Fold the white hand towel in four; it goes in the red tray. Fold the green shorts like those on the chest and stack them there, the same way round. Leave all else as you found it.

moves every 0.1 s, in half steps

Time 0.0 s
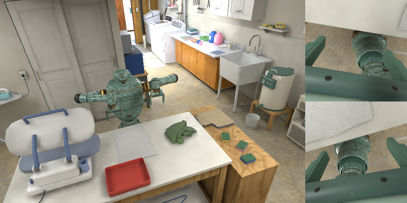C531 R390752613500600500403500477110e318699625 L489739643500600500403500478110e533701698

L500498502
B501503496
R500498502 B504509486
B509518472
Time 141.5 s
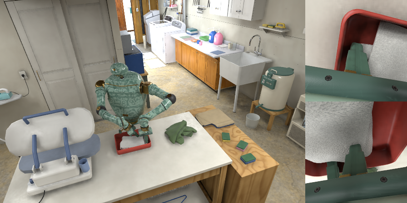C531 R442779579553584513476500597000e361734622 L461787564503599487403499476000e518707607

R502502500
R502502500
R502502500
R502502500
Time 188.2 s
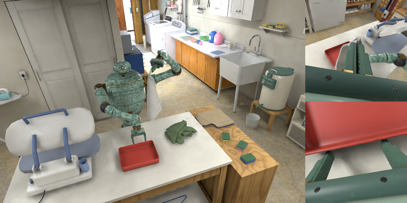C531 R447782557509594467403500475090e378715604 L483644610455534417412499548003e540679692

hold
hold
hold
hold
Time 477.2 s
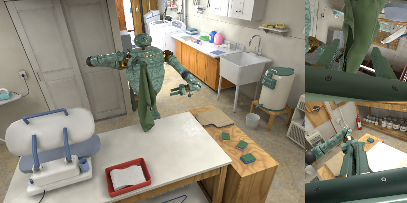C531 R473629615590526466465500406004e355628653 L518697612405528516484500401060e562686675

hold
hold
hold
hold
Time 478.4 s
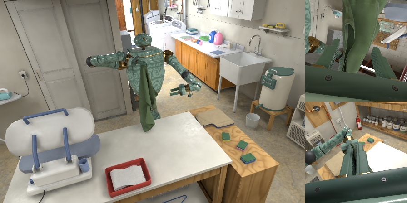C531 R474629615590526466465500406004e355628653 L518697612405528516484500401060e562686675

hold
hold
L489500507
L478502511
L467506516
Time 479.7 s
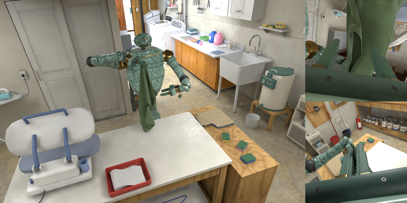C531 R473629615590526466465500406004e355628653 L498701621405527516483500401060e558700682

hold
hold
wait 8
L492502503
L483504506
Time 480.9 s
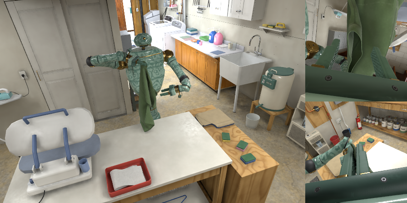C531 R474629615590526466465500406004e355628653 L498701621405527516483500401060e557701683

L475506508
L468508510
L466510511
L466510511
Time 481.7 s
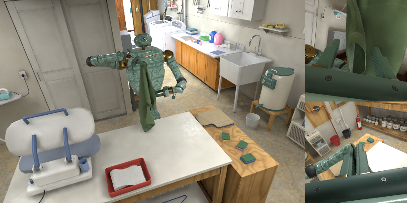C531 R473629615590526466465500406004e355628653 L484705625405527516483500401060e551707684

hold
hold
hold
hold
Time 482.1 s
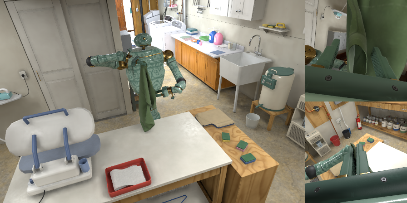C531 R474629615590526466465500406004e355628653 L483705625405527516483500401060e550708684

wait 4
L500500502500500500460
L500500502500500500460
L500500502500500500460
hold
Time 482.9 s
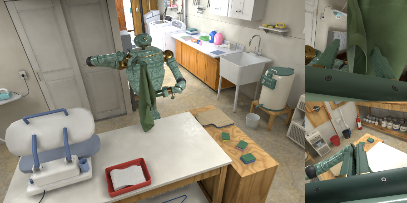C531 R473629615590526466465500406004e355628653 L483705625405527516483500401045e550708685

L500498500500500500460
L500498500500500500490
L500500502500500500495
L500500502
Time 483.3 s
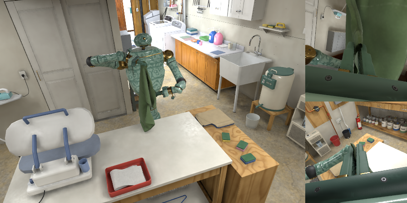C531 R473629615590526466465500406004e355628653 L483705625405527516483500401003e550708684

hold
hold
hold
hold
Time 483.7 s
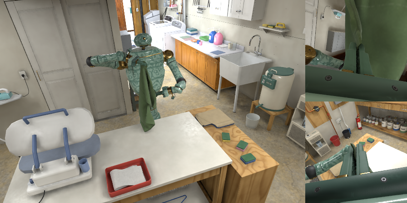C531 R473629615590526466465500406004e355628653 L483705625405527516483500401003e550708685

hold
hold
hold
hold
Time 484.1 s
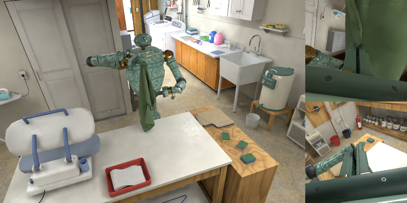C531 R473629615590526466465500406004e355628653 L483705625405527516483500401003e550708684

hold
hold
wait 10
R498500500500506502500 L504494501501498496500
R494500497501514506500 L510488499501496492500
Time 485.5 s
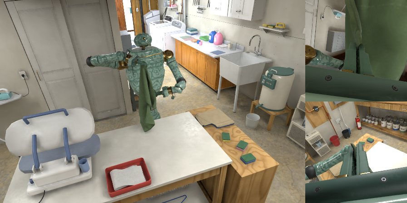C531 R473629615590526466464500407004e355627654 L483705625405527516483500401003e551707684

R491500495503522508500 L520482499499494490500
R489500490505526509500 L527480498500492486500
R488500488505530511500 L527478496500490484500
R486500488507530511500 L525476495500490486500
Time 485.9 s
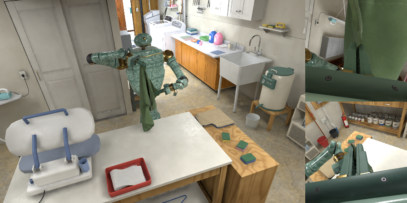C531 R471629613580534450447500415004e357622655 L488701624408537511489502401003e556704684

R484500488507532511500 L525476495502490486500
R486500488507532509500 L525476495500492486500
R485498490507532509500 L527476496500492484500
R485498490507532509500 L527476496498490484500e521476497
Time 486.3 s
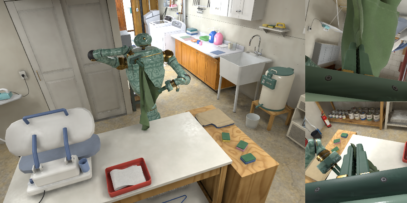C531 R468630610564542436429500429004e361615657 L494696623412547505496503400003e562698683

R487500490507530507500 L525476495498490486500
R488502488507532507500e535458511 L525476497498492486500e527468498
R488502488509532507500e538456514 L525476495498492486500e535458497
R489500490509530507500 L523476495498492486500e536454499
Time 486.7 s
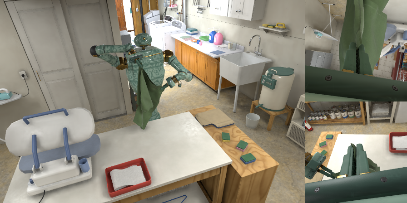C531 R465630607546549426415500447004e368606658 L499691622418557499502501400003e568691683

R489500490509530507500 L523478497498492486500e534454501
R487502490511530508500 L521478497496492485500e526460502
R489500492513530508500 L521478495496492487500e520466501
R491502493513530508500 L521480495496492487500e518466501
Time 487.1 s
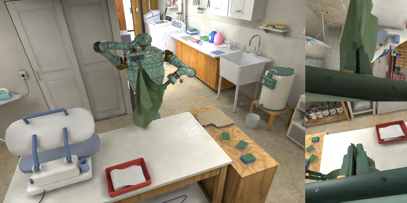C531 R463631606530556422407499464004e377599660 L503687621423564493507499400003e573683683

R491502491513530508500 L521480497496492487500e520464503
R491500491511528506500 L521478497496492487500e520460503
R491502493514528502500 L519478497496492487500e520456503
R489502492514530500500 L519476495496492485500e518454503
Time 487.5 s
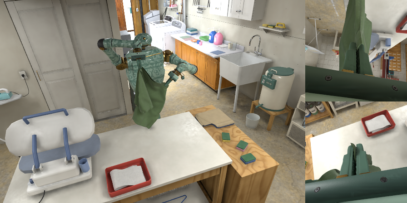C531 R461631603511564424401497484004e386595661 L508683620430571488513495401003e578674683

R489502490512530498500 L519476495494492485500e516450502
R491502493511530493500 L519476495494492487500e516450504
R493502493512528490500 L517474494494492487500e512458504
R493502493512528488500 L517474496494494487500e510460503
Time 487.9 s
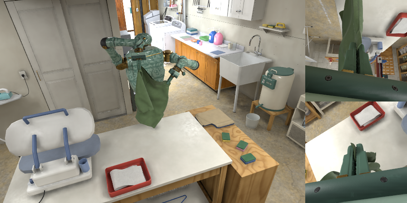C531 R459632601496572431400503508004e392594660 L512677618440577480518489402003e581664684

R493504493510528485500 L515476496494494487500e508462503
R493504495508526483500 L513478496493494489500e506464503
R495504495507524481500 L513478496493494489500e504466503
R495504495507524479500 L513478496493494489500e503460505
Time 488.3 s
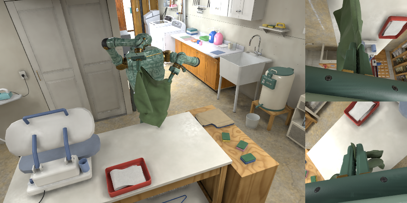C531 R458633599493577437405514528004e394595659 L515672617448581474521483404003e582657685

R495506495505524479500 L513478496495494489500e505460507
R497506495505524479500 L511478495495494489500e503458507
R497506493505522479500 L511480495493494489500e501460504
R497502493505522477500 L513474494492496489500e501454508
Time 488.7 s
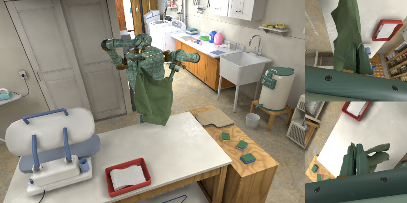C531 R458635598494580441413525542004e393597656 L518669615455584470523478405003e583648686

R497506495505522477500 L513476496492496489500e501456510
R497508493505522477500 L513474496492494487500e499460508
R497508493505522477500 L515472494492494487500e497462508
R497506493503524476500 L515468492492494487500e495454509
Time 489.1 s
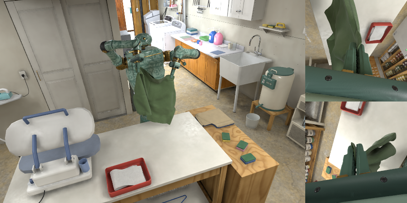C531 R457637596500584445428538558004e391600654 L521663614465586463524470408003e582639688

R497508493503524478500 L515468492490494484500e494456511
R497508493503522478500 L515466494488496484500e492456511
R497510492501522476500 L515466494488496484500e492458511
R499512492501522476500 L513464492486494484500e490456513
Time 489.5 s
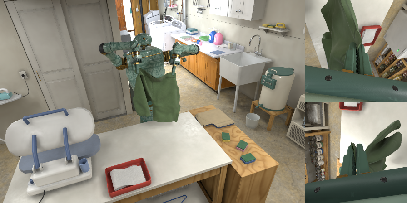C531 R457639594505584447446547570004e388603651 L524656612476586456523461411003e581630690

R497512492501524478500 L514464490486494484500e488456512
R497512492499524478500 L515462492486494482500e488460512
R499510492499522476500 L515460492486494482500e488462512
R499512494499520476500 L513462492486494484500e486462512
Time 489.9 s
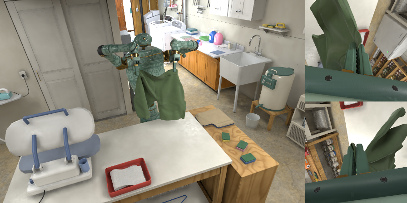C531 R456642592510583446468554578004e385606649 L527648610489584446521449416003e578621693

R499510496499518482500 L511468492488496486500e488468512
R499506496498514488500 L509476495491498491500e491476509
R500502498499506492500 L506488499495498495500
hold
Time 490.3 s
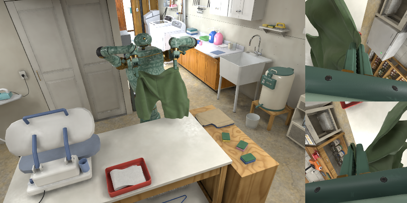C531 R456643591513582444481558580004e383608648 L529643608496581441519443420003e577616695

L500498502
hold
hold
hold
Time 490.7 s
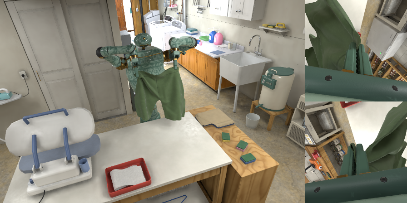C531 R456643591513582444481557580004e382609648 L529643608496581441519443420003e577616695

hold
hold
hold
hold
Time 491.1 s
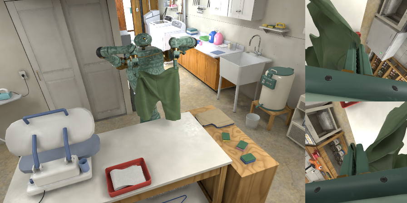C531 R456643591513582444481557580004e382609648 L529643608496581441519443420003e577616695

hold
hold
hold
hold
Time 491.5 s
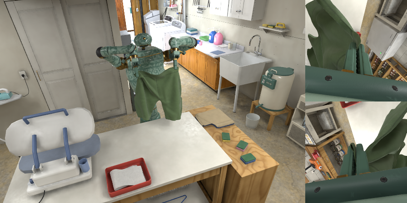C531 R456643591513582444481557580004e382609648 L529643608496581441519443420003e577616695

hold
hold
hold
hold
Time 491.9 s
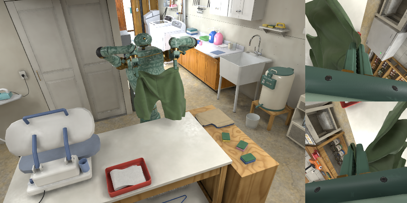C531 R456643591513582444481557580004e382609648 L529643608496581441519443420003e577616695

hold
hold
hold
hold
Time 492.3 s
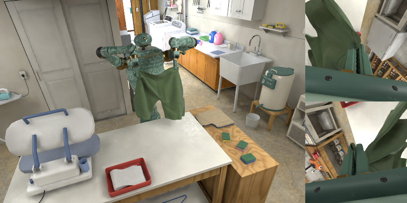C531 R456643591513582444481557580004e382609648 L529643608496581441519443420003e577616695

hold
hold
hold
hold
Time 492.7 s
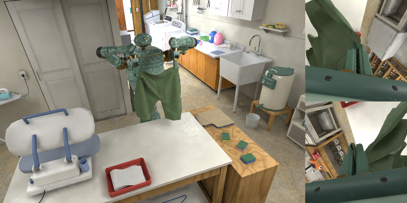C531 R456643591513582444481557580004e382609648 L529643608496581441519443420003e577616695

hold
hold
hold
hold
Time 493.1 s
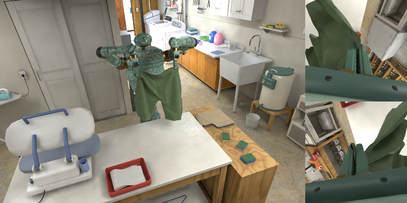C531 R456643591513582444481557580004e382609648 L529643608496581441519443420003e577616695

hold
hold
hold
hold
